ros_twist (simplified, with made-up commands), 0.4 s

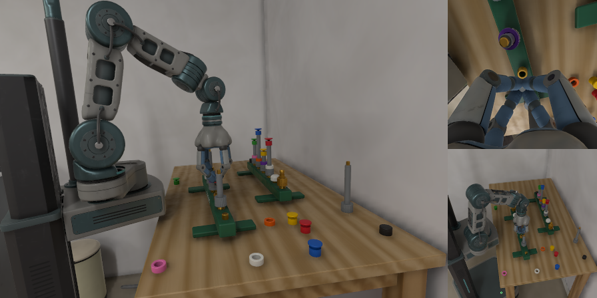R 295 -163 946, 0 0 -100, 11 -99 0, 5, tips 0 -12 154, 12 0 155, 0 12 154, -12 0 155. Base. Camera -64 -806 1150, 52 84 -16, 85 -53 -6

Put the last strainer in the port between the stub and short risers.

twist: {linear: {x: 0.001, y: 0.001, z: -0.071}, angular: {x: 0.00, y: 0.00, z: 0.00}}
gripper: {position: 0.000}
thumb: {thumb_x: 0.000, thumb_y: 0.000, thumb_z: 0.000}
index: {index_x: 0.000, index_y: 0.000, index_z: 0.000}
middle: {middle_x: 0.000, middle_y: 0.000, middle_z: 0.000}
ring: {ring_x: 0.000, ring_y: 0.000, ring_z: 0.000}
cmd_vel: {linear: {x: 0.000, y: 0.000}, angular: {z: 0.000}}
